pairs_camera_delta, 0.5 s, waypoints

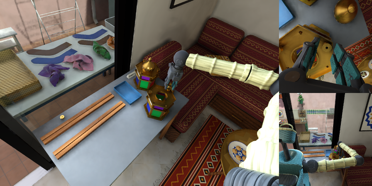R 205 -50 1029, -13 62 77, 99 11 8, 39. Base. Camera 948, 13 -62 -77

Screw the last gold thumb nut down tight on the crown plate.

position x=-57 y=-4 z=-31 rotation rx=+0.8 ry=-3.2 rz=-4.1 | base forward=+0 left=+0 turn_left=+0.0
